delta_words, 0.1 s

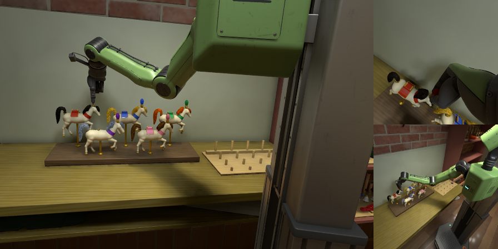R -362 188 1055, -4 100 0, -27 -1 96, 2, tips 15 32 124, 16 53 126, 7 45 63, -10 43 56. Base. Camera 412, 2 25 97, 100 -7 0

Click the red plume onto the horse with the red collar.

R up 2 near 1 tipaway 0 close 2t501511497i502488496m500500500r500500500 B500500500
